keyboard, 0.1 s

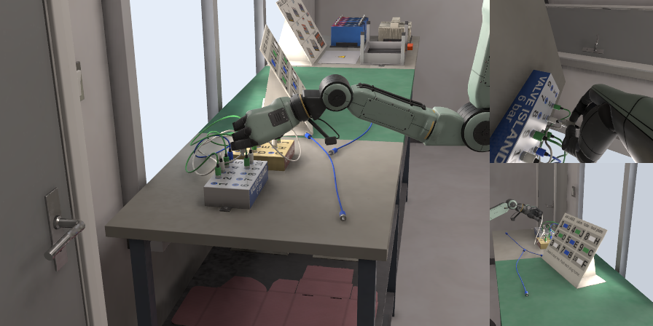R -34 549 1594, -62 50 60, -70 -1 -71, 0, tips 23 42 128, 24 67 131, 8 54 75, -14 52 67. Base. Camera 673, -1 35 94, 100 4 0

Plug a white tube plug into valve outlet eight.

> a1 f8
